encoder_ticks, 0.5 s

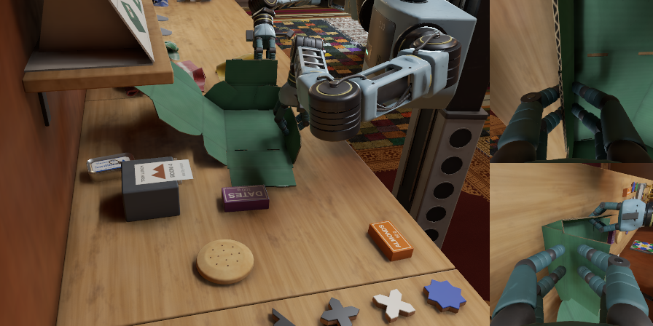R joints 76 77 -76 122 123 -63 -56, 388 -145 923, -3 71 -71, -3 71 71, 17, tips 19 -17 131, 19 16 131, -19 16 131, -19 -16 131. L joints 80 39 -88 132 -105 87 95, 333 58 836, 11 -10 -99, 99 3 10, 0, tips 19 6 130, 19 -7 130, -19 -7 131, -19 6 130. Torso joints 597. Base. Camera 486 1124 1396, -3 -85 -53, -100 2 3
2909,2920,1184,3440,3447,1334,1415,17,19,-17,131,19,16,131,-19,16,131,-19,-16,131,2957,2488,1050,3555,853,3037,3128,0,19,6,130,19,-7,130,-19,-7,131,-19,6,130,597,0,0,2048

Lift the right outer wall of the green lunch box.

2889,3123,1217,3584,3453,1279,1265,55,19,-33,131,19,36,131,-19,34,131,-19,-33,131,2958,2486,1049,3552,854,3039,3127,0,19,-12,120,19,20,112,-19,21,113,-19,-22,110,597,0,0,2048
